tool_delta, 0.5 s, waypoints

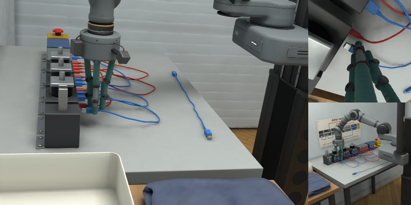R -108 440 1033, 0 100 0, 1 0 100, 20. Base. Camera 495, 4 37 93, 99 -10 0

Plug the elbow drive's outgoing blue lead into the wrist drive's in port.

R510498501500500501495 B500500500
